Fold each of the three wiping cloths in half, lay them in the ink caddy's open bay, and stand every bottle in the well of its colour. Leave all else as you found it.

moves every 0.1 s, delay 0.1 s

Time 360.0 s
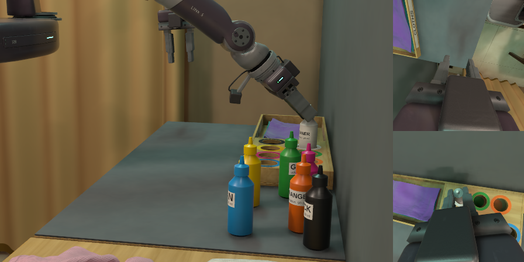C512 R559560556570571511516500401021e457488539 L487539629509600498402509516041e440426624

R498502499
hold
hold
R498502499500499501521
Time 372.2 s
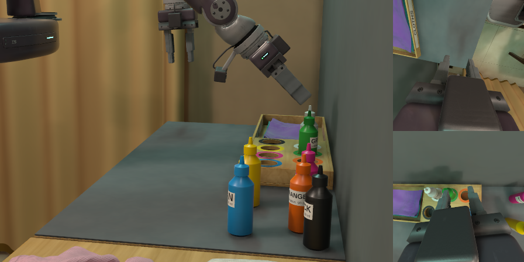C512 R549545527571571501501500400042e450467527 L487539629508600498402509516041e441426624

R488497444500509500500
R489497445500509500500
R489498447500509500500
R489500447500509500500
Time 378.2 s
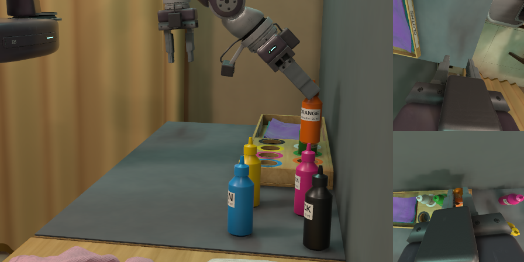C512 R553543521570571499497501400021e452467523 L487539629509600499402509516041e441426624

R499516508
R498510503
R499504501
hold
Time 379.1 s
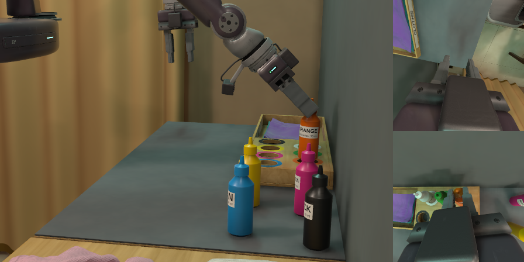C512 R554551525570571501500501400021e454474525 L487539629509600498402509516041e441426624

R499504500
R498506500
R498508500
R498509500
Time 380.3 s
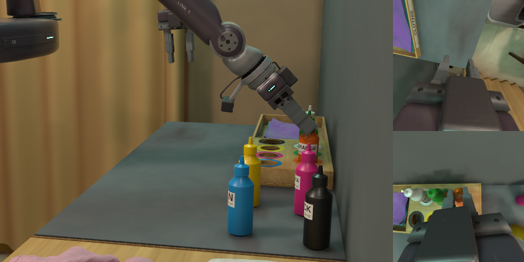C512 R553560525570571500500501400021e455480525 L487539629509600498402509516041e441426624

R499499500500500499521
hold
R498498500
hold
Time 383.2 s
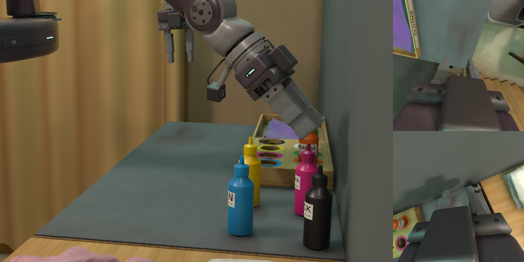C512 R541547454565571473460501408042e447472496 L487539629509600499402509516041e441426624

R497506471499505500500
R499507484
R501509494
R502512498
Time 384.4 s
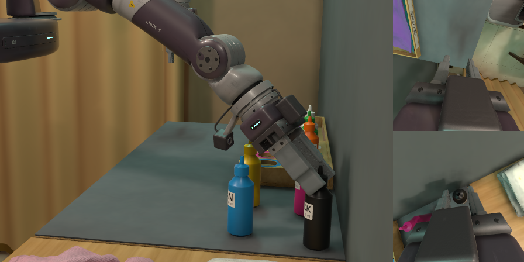C512 R543563443563571469455500411042e449494490 L487539629509600499402509516041e441426624

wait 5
R499498501
hold
hold
hold
R498498501500500500494
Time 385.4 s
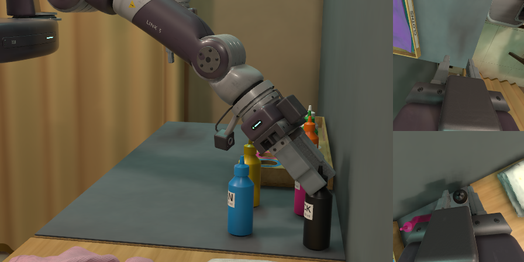C512 R543562443563571469455500411042e449495490 L487539629509600499402509516041e441426624

hold
R498499501500500499494
hold
R499499500500500500494
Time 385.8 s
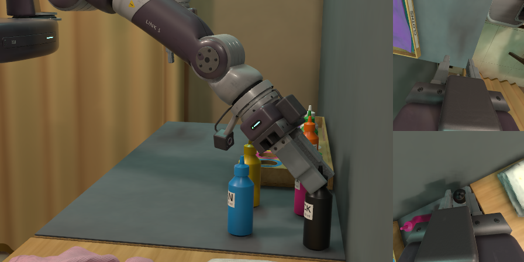C512 R543562443563571469455500411031e449494490 L487539629509600499402509516041e441426624

hold
R498500501500500500494
hold
R499501501500500500494
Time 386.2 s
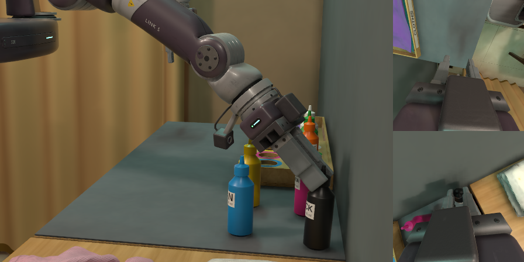C512 R543562443563571468455500411022e449494490 L487539629509600499402509516041e441426624

hold
R499501501501500500494
hold
hold
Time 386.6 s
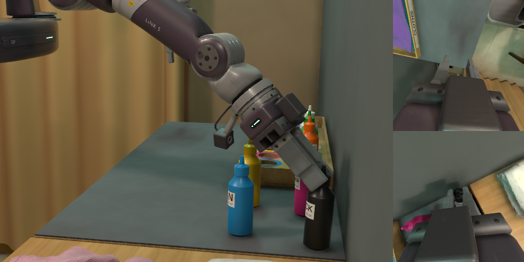C512 R543562443563571469455500411021e449494490 L487539629509600499402509516041e441426624

hold
R499494501
R499485501
R499473501500500500500
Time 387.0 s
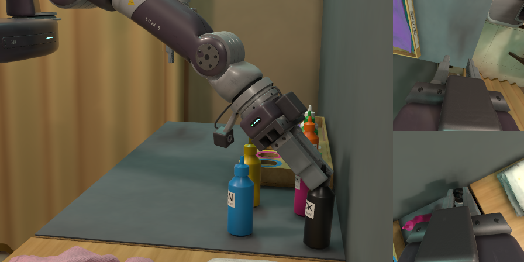C512 R543561443563571469455501411021e449493490 L487539629508600499402509516041e441426624

R498465501
R498463502
R497464503
R497464507500499500500
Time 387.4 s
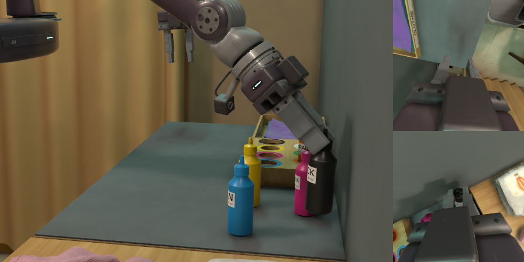C512 R543547443563571469455501411021e449481491 L487539629509600499402509516041e441426624

R496463513500498500500
R493463525500497500500
R489464535500495500500
R488474541500494500500
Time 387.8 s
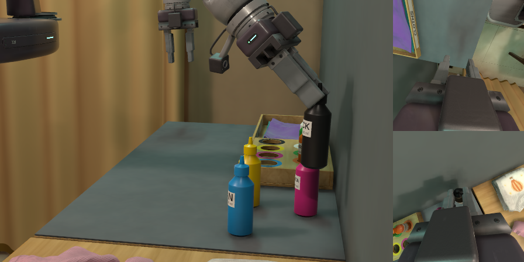C512 R540532451564571471458501409021e446466494 L487539629508600499402509516041e441426624

R489485544500494501500
R490494544500494501500
R491498545500493500500
R491500548501492500500
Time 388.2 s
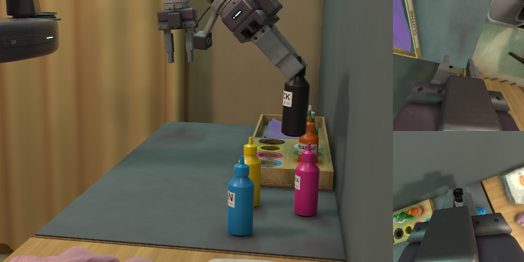C512 R536526469566571476466500406021e441452502 L487539629508600499402509516041e441426624

R491500550501492500500
R493500550500492500500
R496501549500492500500e495498519 Le502501500
R498504548500491500500
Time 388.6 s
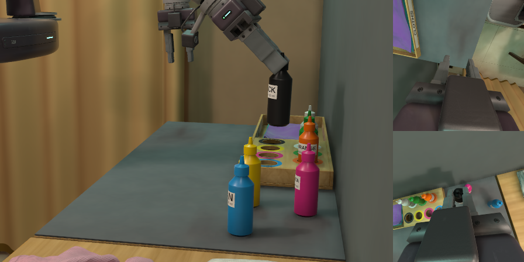C512 R533527489569571484477500403021e438446511 L487539629509600499402509516041e441426624

R499508548500491500500
R500511547500491500500
R500514547500491500500e501514517 Le502501500
R502515547501491500500e500518517 Le502500500
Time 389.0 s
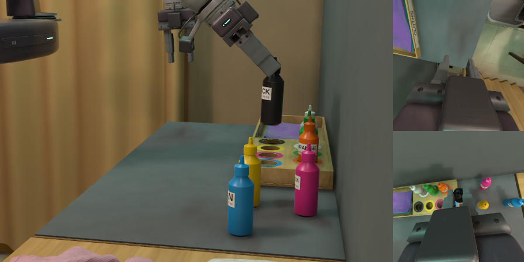C512 R533531509570571493490500401021e437448518 L487539629509600499402509516041e441426624

R502515547501492500500
R503513547500491500500
R505511548500491500500
R506510550500491500500
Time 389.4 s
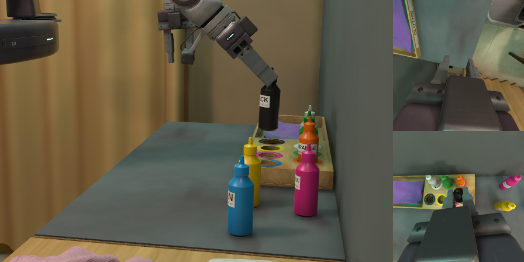C512 R534538529570571502503500400021e438454526 L487539629509600499402509516041e441426624

R507509551500491499500
R507509550500491499500
R506509548501491500500
R505509542501493500500
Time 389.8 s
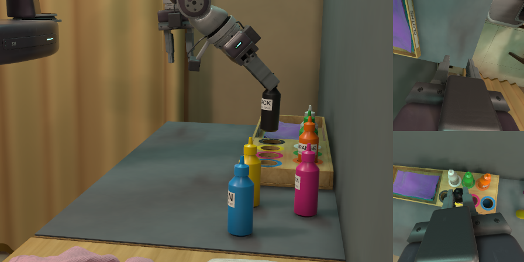C512 R537542550570571511515500401021e442458534 L487539629509600499402509516041e441426624

R503511536500494499500
R503512528500495499500
R503513522500496500500
R502511515
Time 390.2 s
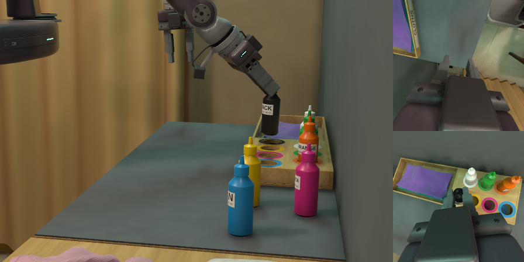C512 R540548564568571517524500403021e445465540 L487539629509600499402509516041e441426624

R501507508
hold
hold
hold
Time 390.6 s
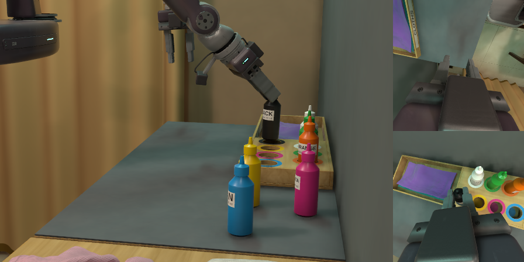C512 R540551567568571518525501403021e447468543 L487539629509600498402509516041e441426624

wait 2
R499499499
hold
R499499499
hold
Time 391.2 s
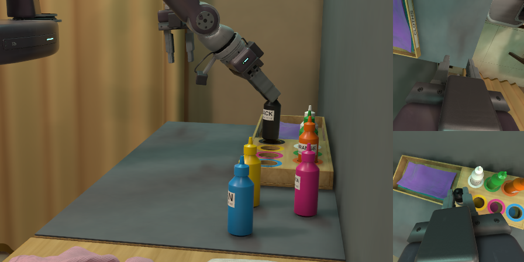C512 R540551567568571518525501403021e447468543 L487539629508600498402509516041e441426624

hold
hold
R500500499
R501501499
R501502499
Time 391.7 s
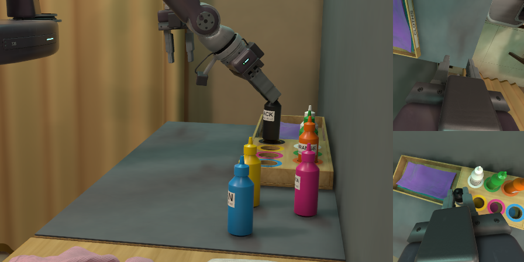C512 R541552567568571518525501403021e447468543 L487539629509600498402509516041e441426624

R499504499
R498506499
R498507500
R499508500
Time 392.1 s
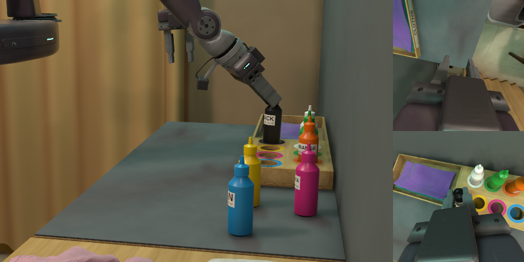C512 R541554567568571518525500403021e448470543 L487539629509600498402509516041e441426624

R499509500
R499508499
R498507499
R498505499
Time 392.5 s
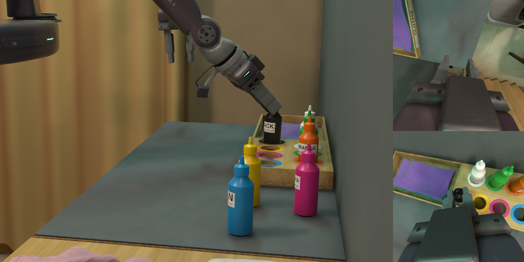C512 R541558567568571518525500403021e448474543 L487539629509600498402509516041e441426624

R498504500
Re495512498
hold
hold
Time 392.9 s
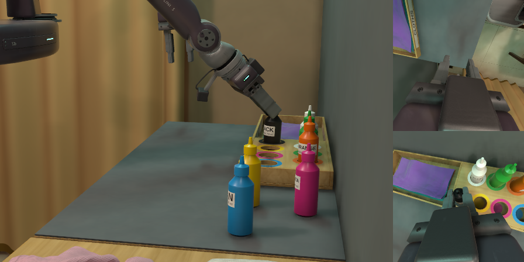C512 R541560567568571518525500403021e448477543 L487539629509600498402509516041e441426624

hold
R499499499500500500521e495509498 Le502501500
Re495508498
hold
